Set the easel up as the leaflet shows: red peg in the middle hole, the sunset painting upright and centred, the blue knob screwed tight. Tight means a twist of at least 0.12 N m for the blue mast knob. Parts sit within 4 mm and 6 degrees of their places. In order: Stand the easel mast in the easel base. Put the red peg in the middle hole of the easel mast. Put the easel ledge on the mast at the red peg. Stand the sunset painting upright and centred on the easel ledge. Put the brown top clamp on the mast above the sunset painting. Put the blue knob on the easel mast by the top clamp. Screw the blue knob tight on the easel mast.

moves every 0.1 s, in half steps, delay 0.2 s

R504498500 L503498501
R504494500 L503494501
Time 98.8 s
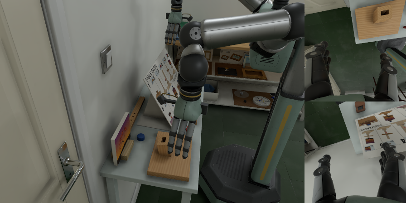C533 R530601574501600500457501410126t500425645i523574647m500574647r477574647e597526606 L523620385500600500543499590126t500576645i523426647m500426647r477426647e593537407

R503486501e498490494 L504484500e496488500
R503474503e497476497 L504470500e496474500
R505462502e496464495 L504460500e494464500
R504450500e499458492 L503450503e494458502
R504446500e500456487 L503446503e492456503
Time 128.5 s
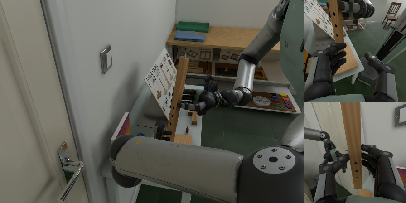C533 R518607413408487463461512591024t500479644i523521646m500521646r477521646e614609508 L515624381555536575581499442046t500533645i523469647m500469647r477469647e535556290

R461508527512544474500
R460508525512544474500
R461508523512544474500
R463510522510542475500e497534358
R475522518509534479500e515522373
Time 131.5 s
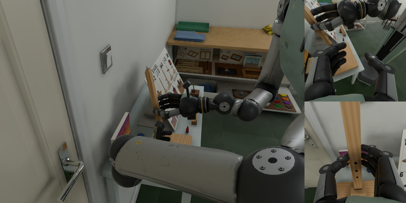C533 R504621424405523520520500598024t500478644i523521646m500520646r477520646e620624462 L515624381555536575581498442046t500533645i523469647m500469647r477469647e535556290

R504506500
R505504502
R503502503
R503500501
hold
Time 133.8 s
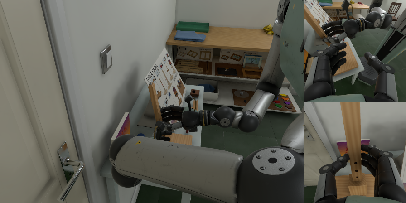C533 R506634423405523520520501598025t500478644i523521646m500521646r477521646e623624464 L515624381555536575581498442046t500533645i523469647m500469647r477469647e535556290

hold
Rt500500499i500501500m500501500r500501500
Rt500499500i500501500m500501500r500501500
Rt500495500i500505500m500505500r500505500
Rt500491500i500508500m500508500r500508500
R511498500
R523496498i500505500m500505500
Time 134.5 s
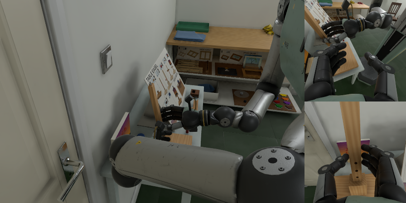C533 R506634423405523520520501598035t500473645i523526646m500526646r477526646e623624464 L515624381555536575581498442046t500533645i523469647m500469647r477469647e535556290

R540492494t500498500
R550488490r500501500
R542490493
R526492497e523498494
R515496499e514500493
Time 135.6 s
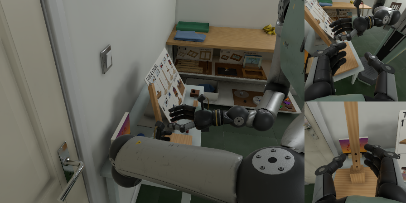C533 R517632421405523520520501598045t500468645i523531646m500531646r477531646e632623463 L515624382555536575581498442046t500533645i523469647m500469647r477469647e534556290

R503500501
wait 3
Rt500498501i500504501m500502501r500504501
Rt500488504i500519502m500513503r500519502
Rt500472504i500547498m500528503r500547498
Rt500464501i500560487m500536500r500560487
Rt500469498i500546486m500532497r500546486
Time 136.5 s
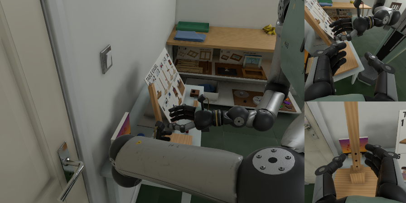C533 R517632421405523520520501598067t500458648i523549649m500542650r477549649e632623463 L515624381555536575581498442046t500533645i523469647m500469647r477469647e535556290

Ri500530483r500530483
Rt500489497i500515489r500515489
Rt500492497
Rt500495498
R507500502504496500500t500499499m500498500
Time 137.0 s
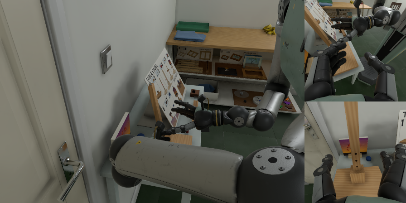C533 R517632421405523520520501598126t500427646i523600631m500574647r477601631e632623463 L515624382555536575581498442046t500533645i523469647m500469647r477469647e535556290

R515502505511492500500t500504501i500500501m500493502r500500501
R530506512520486501500t500501500i500501499m500499500r500501499
R549512516531478503500t500504500m500498500
R561514520540472504500t500506499m500496499
R564516523542468504500t500509499i500501500m500492499
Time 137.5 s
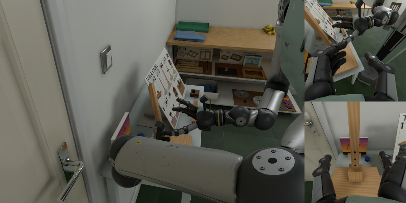C533 R521633422403520514512490599125t500428645i523602630m500570648r477602630e636622473 L515624381555536575581498442046t500533645i523469647m500469647r477469647e535556290

R564516523544468503500t500510499m500490499
R563516521544468503500t500509500m500490500e513458600 L503498501
R563518521544468505500t500507500m500489500e507452595
R560518525544468505500t500506500m500489500e506448592
R556518524544468503500t500506500m500489500
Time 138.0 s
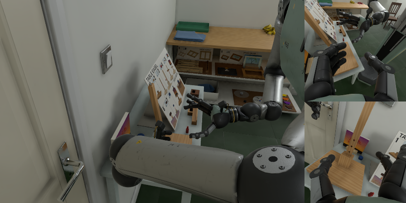C533 R539638427402516492485451586101t500439645i523603629m500558647r477603629e642611500 L515624382555536575581498442046t500533645i523469647m500469647r477469647e535556290

R551522528544468503500t500507500m500489500
R547522529544468503500t500507500m500489500
R545524528545468500500t500508500m500488500
R541524530546468502500t500509500m500488500
R535526532544468503500t500509500m500488500
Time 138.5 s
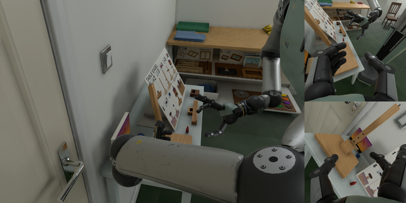C533 R553644434407522470465421550077t500448645i523603629m500542647r477603629e643596520 L515624382555536575581498442046t500533645i523469647m500469647r477469647e535556290

R531528533543468501500t500509500m500489500
R530532536545468500500t500509500m500495500
R524532536546468502500t500509500m500495500
R519530535545468500500t500510500
R514526533545468500500t500511500
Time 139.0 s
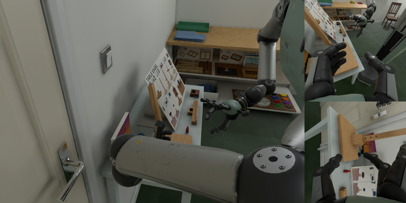C533 R562652442418537456458409502051t500459645i523603629m500528647r477603629e640581532 L515624382555537575581498442046t500533645i523469647m500469647r477469647e535556290

R509522531545468500500t500503499m500495499r500500501
R503520526545466500500t500509498i500497503m500486496r500498502
R496516525543466501500t500502500i500499500m500501500r500500501
R492514524544468503500t500501500m500502500
R489510523546468502500t500502501i500501499m500508502
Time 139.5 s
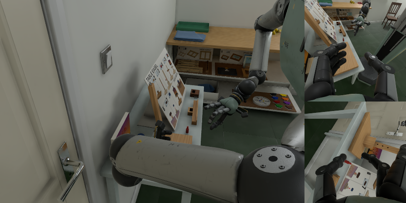C533 R565660450432556452467419452031t500470644i523602630m500519645r477602629e636570539 L515624382555537575581498442046t500533645i523469647m500469647r477469647e535556290

R484506519545466500500i500504496
R478502517542468499500i500504496
R472500517543466501500i500504496
R471498513543466501500t500501500i500502498e465500502
R466496512543466501500
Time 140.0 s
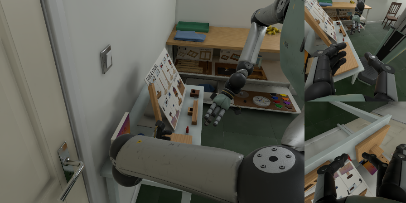C533 R559662457447575461492449414035t500472645i523599632m500525647r477603629e631566541 L515624382555537575581498442046t500533645i523469647m500469647r477469647e535556290

R466496511543468501500
R467496510543468501500
R468496512541468502500
R476496509534474500500i500503498
R482498504523482500500
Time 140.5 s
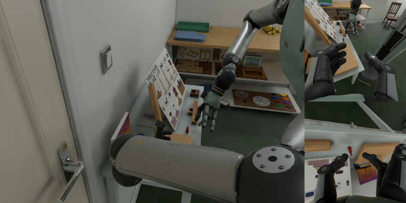C533 R551662460455586476520483403035t500473645i523599633m500525647r477603629e620569540 L515624382555537575581498442046t500533645i523469647m500469647r477469647e535556290

R491498503513490501500i500504496
hold
Ri500502498
hold
hold
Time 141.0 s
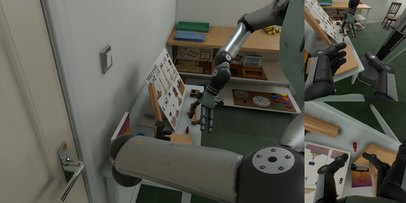C533 R547662462456589484532499405035t500473645i523602629m500525647r477603629e616571538 L515624382555537575581498442046t500533645i523469647m500469647r477469647e535556290

hold
hold
R501500497
hold
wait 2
R499504498
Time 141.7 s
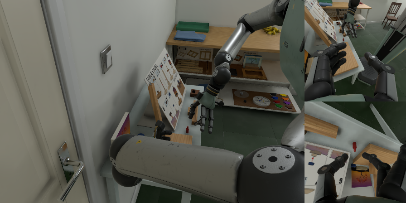C533 R547662462457589484531499405035t500473645i523603629m500525647r477603629e616572538 L515624382555537575581498442046t500533645i523469647m500469647r477469647e535556290

R495512498t500502500m500498500
R490524497502500499500
R488532496t500506498i500498502m500492498r500498502
R485536495503502501500t500502500i500500501m500499500r500500499
R485534495t500503499m500497499r500499500
R487530494t500506499i500497503m500491498r500498502
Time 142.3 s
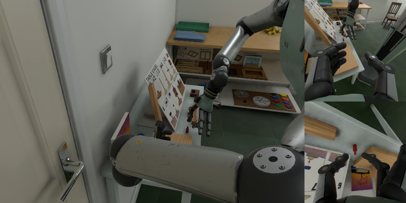C533 R544669461457589486531500405027t500476644i523602629m500521646r477602630e614577536 L515624382555537575581498442046t500533645i523469647m500469647r477469647e535556290

R490524497t500501500i500499500m500499500r500502498
R495516498t500499501i500501499m500502501r500503497
R497508499i500503497r500504496
R499502498i500503497
Rt500499500i500504496r500503498
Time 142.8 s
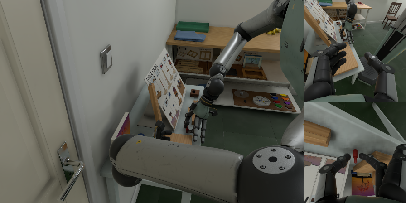C533 R541675460456589486531500405024t500478645i523599632m500519646r477599632e612581533 L515624382555537575581498442046t500533645i523469647m500469647r477469647e535556290

hold
Rr500504496
Rt500502500i500503497m500499500r500502498
Rt500505500m500495500
hold
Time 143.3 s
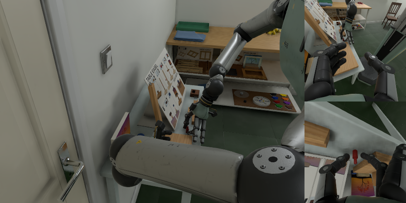C533 R541675460456589486531500405027t500477645i523600632m500521646r477601630e612581533 L515624382555537575581498442046t500533645i523469647m500469647r477469647e535556290

Rt500505500m500495500
Rt500505500m500495500
Rt500505500m500495500
Rt500505500m500495500
Rt500505500m500495500
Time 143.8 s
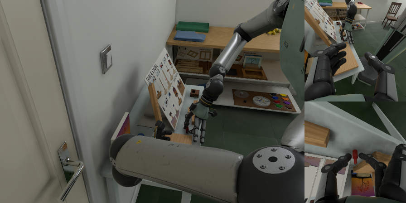C533 R541675460456589486531500405014t500483645i523599632m500515647r477602629e612581533 L515624382555537575581498442046t500533645i523469647m500469647r477469647e535556290

Rt500502499i500503497m500496498
R502500499t500505498i500501499m500491496r500496504
Rt500508496i500497502m500487494r500494505
Ri500495504r500494505
Rt500509497i500494504m500487495r500494505
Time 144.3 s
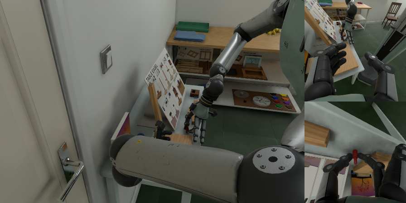C533 R541675460456589486531500405010t500485645i523598633m500513646r477601631e612581533 L515624382555537575581498442046t500533645i523469647m500469647r477469647e535556290

Rt500508497i500496503r500494505
Rr500493505
Li500499500
Lt500506502i500489502m500494502r500490502
Ri500499500r500494504 Lt500520504i500471503m500480503r500469502
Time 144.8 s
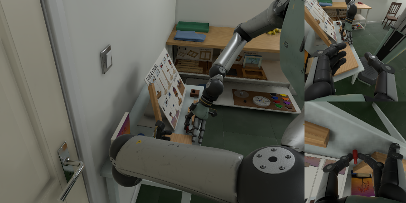C533 R541675460456589486531500405009t500486645i523589640m500512646r477592638e612581533 L515624382555537575581498442046t500533645i523469647m500469647r477469647e535556290

Lt500534502i500445492m500468502r500449494
Lt500537498i500442483m500467499r500441483
Ri500496502 Li500456480m500474496r500463486
Ri500494503r500496503 Lm500485497r500480489
Lt500508497m500493498r500489492
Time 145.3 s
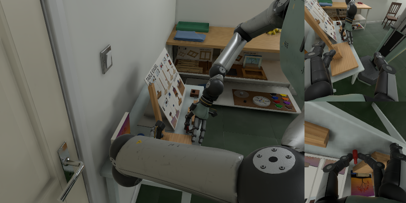C533 R541675460456589485531500405009t500486645i523587640m500512646r477591639e612581533 L515624382555537575581498442117t500568647i523406637m500433649r477408638e535556290

Ri500495503r500497502 Li500496496
Ri500495502r500497502 L504498500t500500499i500497497m500502500
R502490499 L516494498501494504500t500496500m500505500
R502478499500500500500 L532488495503488508500t500493500m500506500
R504456492497498499500 L560478490503478514500t500491500m500508500
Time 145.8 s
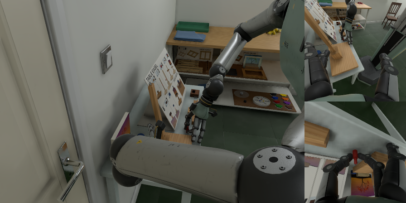C533 R541674460456589486531500405009t500486645i523579645m500512646r477590639e612581533 L516624382553537576582499443126t500573645i523401632m500429647r477398630e537556288

R506436483494496496500 L583470488505466519500t500490500m500509500
R513422459486490490500 L589470488511460519500t500491500m500510500
R515418437475482486500e461476504 L585478492521458518500t500493500m500511500
R515420426470482481500 L566492499529460515500t500494500m500511500
R515426424468486478500 L546506502536464510500t500494500m500511500
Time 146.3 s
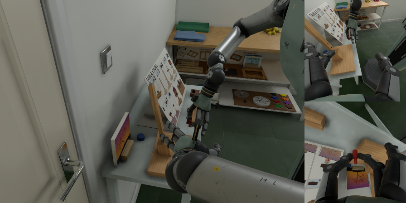C533 R543657451463589473538487408009t500486645i523578645m500512646r477589640e608575536 L535618380522535591594517471100t500560645i523401632m500442647r477398629e567551264

R513436414464494477500 L529520504541468508500t500494500m500511500
R511446404459502477500 L521530505544470505500t500493499m500511499
R507462397458514477500 L513536506545472500500t500492499m500511499
R499474394458520479500 L509540507544472499500t500491500m500511500e486602537
R482478398458512479500 L502544510545474496500t500491500m500511500
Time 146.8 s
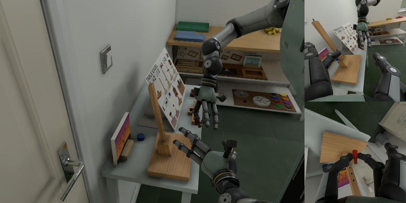C533 R546642427480580443532450419009t500486645i523578645m500512646r477589640e599577532 L541622381492500600596526508075t500552645i523401632m500459646r477398629e573560264

R463474405459500481500 L496546512545476496500t500491500m500512500
R447470413461488487500e443530451 L491550516547478493500t500491500m500510500
R443472427465480492500 L489548517547478493500t500491500m500505500
R455478446475482494500 L490546519546478492500t500490500m500503500
R472484465484490497500 L492542518542480493500t500489500e604622619
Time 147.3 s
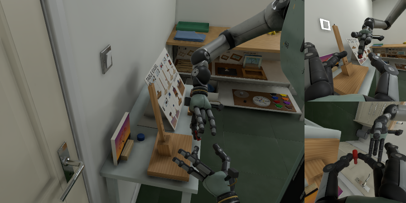C533 R534634399495555416524419446009t500486645i523578645m500512646r477589640e586587519 L539635384468457585592509539048t500539645i523401632m500474646r477398629e579595282

R491492486491496499500 L496530512530484495500t500492500e590582599
R499496496 L500522506519488495500t500495499i500498498m500510498r500501501e565550572
Lt500499499i500497497m500501500r500500499e531522538
L498502501t500496500
Lt500495499m500503499r500501500
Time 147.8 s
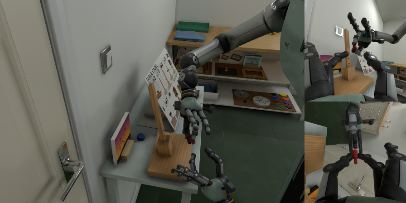C533 R532632396498550413524416451009t500486645i523578645m500512646r477589640e582589515 L538641385459443571587497548034t500530645i523402633m500479646r477398630e598614303

L500500500t500489498i500499499m500513496r500503503
Lt500499500i500496496m500498500r500499500
Lt500500501i500497498m500494502r500499500
R503498503 Lt500503501i500495495r500498498
Li500496496
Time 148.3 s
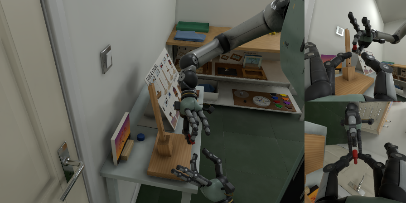C533 R531632396498550413524416451009t500486645i523578645m500512646r477589640e582589515 L537641385458443571587497548028t500525644i523402633m500480645r477398630e598614304

R503498501 Li500497497
Lr500497497
Lr500496496
Lr500496496
L501498502
L498494505
L496490512t500497500m500503500r500496497
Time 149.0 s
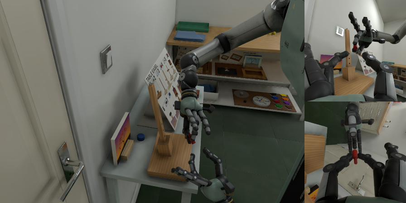C533 R532632397498550413524416451009t500486645i523578645m500512646r477589640e582589515 L537641386458443571587497548033t500527645i523398629m500475647r477401632e598614304

L492484518499502503500t500498500i500500501m500505499r500497497
L489482523t500493498i500504503m500512496r500499499
L489482523t500498500i500500501m500501500r500498498
L492482520t500497499m500504499r500499499
L495484515t500501501i500497497m500495502r500498499
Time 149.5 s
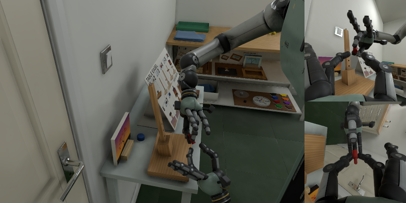C533 R531632397498550413524416451009t500486645i523578645m500512646r477589640e582589515 L534637390460443572588498548021t500523644i523401633m500483645r477399630e593613302

L496488512i500496497
L497494510
L498496505
L501496502r500499499
hold
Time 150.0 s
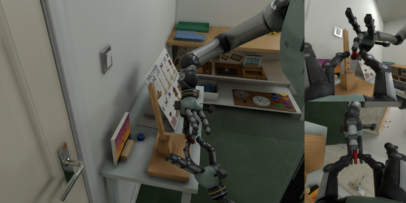C533 R532632397498550413524416451009t500486645i523578645m500512646r477589640e582589515 L533635393460443572588498548027t500524645i523398629m500479647r477399630e590613302

hold
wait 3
L501500497
hold
L502498499
hold
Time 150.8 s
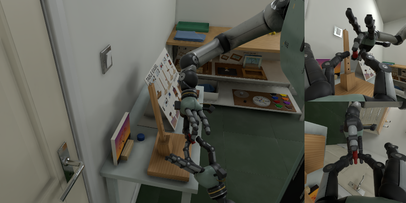C533 R532632397498550413524416451009t500486645i523578645m500512646r477589640e582589515 L533635393460443572588498548027t500524645i523397629m500479647r477399630e590613302

hold
Lt500497500m500503500
Lt500495500m500505500
hold
Lt500495500m500505500
Lt500495500m500505500
Lt500495500m500505500
Lt500495500m500505500
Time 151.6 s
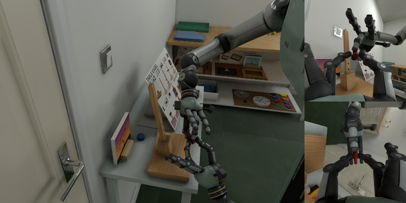C533 R532632397498550413524416451009t500486645i523578645m500512646r477589640e582589515 L533635393460443572588498548014t500517645i523397629m500485647r477399630e590613302

Lt500495500m500501500
Lt500498499i500501501m500504498r500499499
Lt500496498i500504504m500510496r500501501
Lt500493496i500506505m500515493r500505504
Li500506505m500514494r500507506
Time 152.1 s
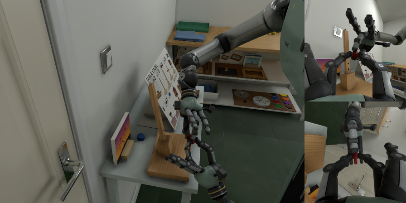C533 R532632397498550413524416451009t500486645i523578645m500512646r477589640e582589515 L533635393460443572588498548011t500515645i523398630m500487647r477399631e590613302

Lt500492497i500506505r500507506
Rt500504499m500493498 Li500506505m500513495r500506505
Rt500501500m500499500 Li500506505r500506504
Rt500499500m500501500 Li500506504
hold
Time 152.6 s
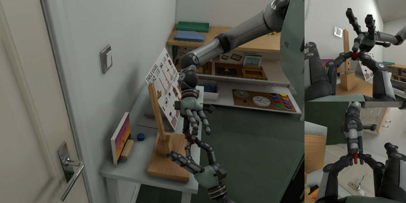C533 R532632397498550413524416451010t500485645i523578645m500513647r477589640e582589515 L533635393460443572588498548009t500514644i523408638m500488646r477410639e590613302

Rt500499499m500501499 Li500503502r500504502
Rt500499500 Li500504503r500505503
Rt500495500i500502499m500505500r500501499
Rt500492500i500512494m500507500r500507495 Li500502501r500505503
Ri500517491r500511492 Li500499499
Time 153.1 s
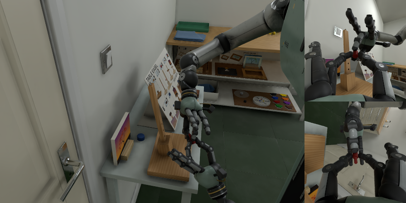C533 R532632397498550413524416451014t500484645i523578645m500515646r477588640e582589515 L533635393460443572588498548009t500515644i523413641m500488646r477415642e590613302

Ri500516490r500509493
R503498501i500512491r500506495 L502500499
R503494508i500505496r500504497 L506504493
R502488518t500498500m500502500 L503510486496498500500
R504476535502498499500 L484512485480488499500
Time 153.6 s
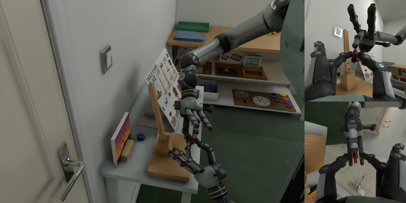C533 R532632398498550413524416451027t500476645i523596635m500522646r477598633e582588516 L533636392459443572588498548009t500515644i523416643m500488646r477418644e591613302

R505462547508496497500i500504497m500502500r500503497 L462510489465480498500
R507444559520492491500t500495500i500504496m500505500 L449508495456476495500
R505434566532488488500t500498500i500504496m500502500r500502498 L448508502452474492500
R485450576538486494500t500495500m500505500 L451508518452476486500
R466480581537484503500t500498500m500501500 L462506535454478479500
